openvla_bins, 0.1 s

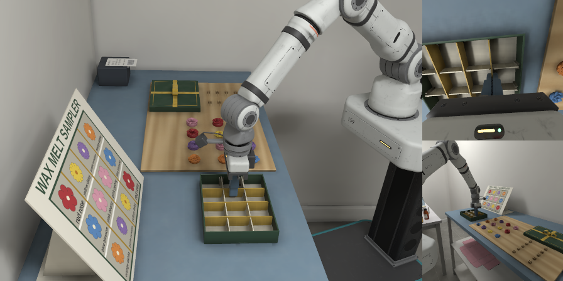R 56 127 1143, -4 86 52, -7 -52 85, 1. Base. Camera 721, 4 -86 -51

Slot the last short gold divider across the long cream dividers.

128 128 128 128 128 128 46 128 128 128
